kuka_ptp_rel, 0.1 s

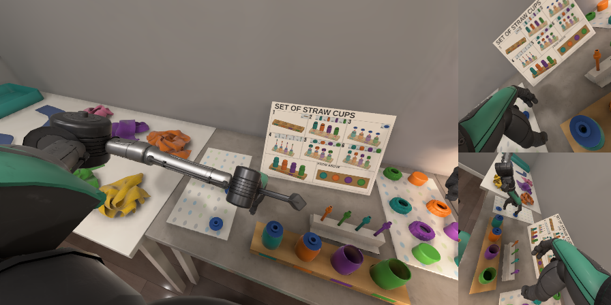R joints 106 79 -100 107 119 -64 -45, 433 -272 323, 3 0 -100, 38 92 1, 65, tips 15 7 125, 24 87 126, 7 86 125, -10 40 66, -21 39 60. L joints 65 51 -93 130 24 -83 93, 385 111 136, 1 -1 -100, -99 -13 -1, 60, tips 15 -9 125, 24 -84 126, 6 -85 125, -10 -40 66, -21 -39 59. Torso joints 389. Base. Head 28 42. Camera 80 39 613, 64 34 -69, 46 -89 -1

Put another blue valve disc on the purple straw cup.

R: GRIP(64.8)
L: PTP_REL {A1 -0.74, A2 2.37, A3 -0.02, A4 -2.13, A5 -0.39, A6 4.18, A7 -1.65}
L: GRIP(60.8)
